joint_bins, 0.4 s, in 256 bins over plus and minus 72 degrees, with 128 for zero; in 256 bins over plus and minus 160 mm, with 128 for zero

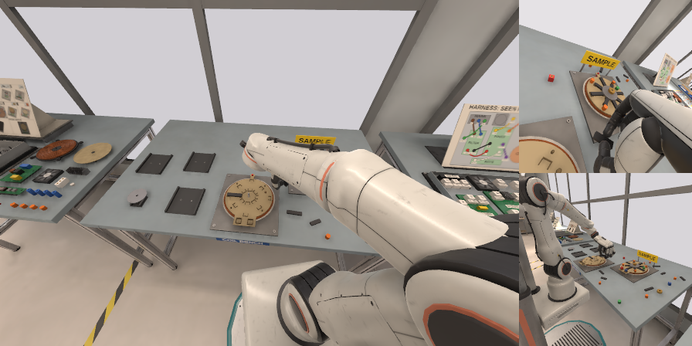R joints -17 -16 135 -64 71 81, 451 -20 84, 2 -2 -100, 47 -88 3, 1, tips 24 50 155, 26 80 156, 9 64 89, -15 61 79, -31 59 72. Torso joints 424. Base. Head -8 47. Camera 19 145 631, 68 -10 -73, -14 -99 0

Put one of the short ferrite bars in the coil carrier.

97 133 132 126 141 151 0 128 128 128 128 128 128 128 128 128 128 128 128 128 128 128 128 128 128 128 128 128
